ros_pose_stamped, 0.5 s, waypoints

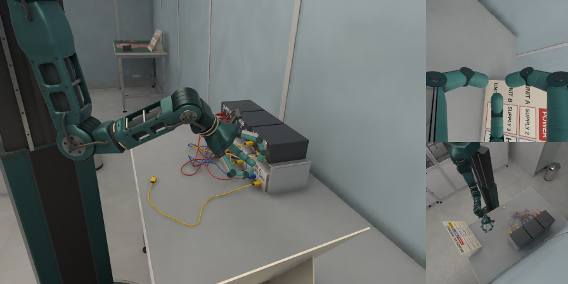R 397 346 228, 69 44 -58, 71 -59 39, 28, tips 0 -22 136, 19 11 137, -19 11 136. Base. Camera 771 -195 596, -64 64 -42, 70 72 3
pose: {position: {x: 0.3966, y: 0.3457, z: 0.2283}, orientation: {x: -0.766, y: -0.453, z: -0.456, w: 0.015}}
gripper: {position: 0.0275}
thumb: {thumb_x: 0.0000, thumb_y: -0.0224, thumb_z: 0.1364}
index: {index_x: 0.0192, index_y: 0.0111, index_z: 0.1369}
middle: {middle_x: -0.0187, middle_y: 0.0108, middle_z: 0.1361}
base: {forward: 0.0000, left: 0.0000, turn_left: 0.000}

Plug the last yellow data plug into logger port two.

pose: {position: {x: 0.2723, y: 0.3258, z: 0.1703}, orientation: {x: -0.635, y: -0.653, z: -0.397, w: 0.117}}
gripper: {position: 0.0279}
thumb: {thumb_x: 0.0000, thumb_y: -0.0226, thumb_z: 0.1366}
index: {index_x: 0.0196, index_y: 0.0107, index_z: 0.1369}
middle: {middle_x: -0.0190, middle_y: 0.0107, middle_z: 0.1362}
base: {forward: 0.0002, left: 0.0000, turn_left: 0.000}
